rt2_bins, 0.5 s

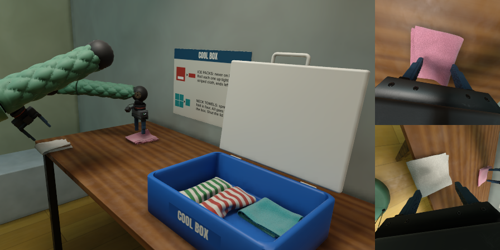R 479 66 99, 59 -8 -80, 79 -11 60, 83. L 934 -140 56, 0 0 -100, 22 98 0, 69. Camera -76 -1317 525, 74 61 -27, 64 -77 3

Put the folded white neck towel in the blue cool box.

0 118 139 106 124 100 128 62 128 128 128 128 128 128 95
